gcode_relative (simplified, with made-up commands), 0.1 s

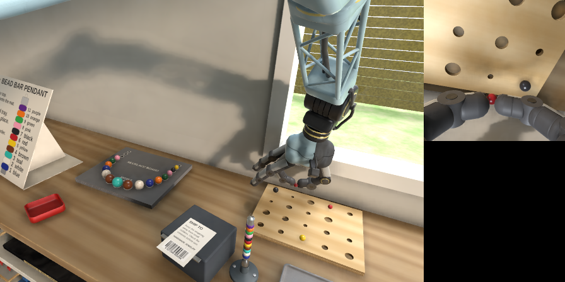R 917 -219 57, 18 14 -97, -27 96 9, 4, tips 0 -17 158, 30 110 167, 0 10 160, -30 111 167. Camera 277 -290 480, 79 42 -44, 48 -88 3

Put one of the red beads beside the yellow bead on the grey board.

G91 G1 X0.0 Y0.0 Z0.0 A0.0 B0.0 C0.0 S0.0
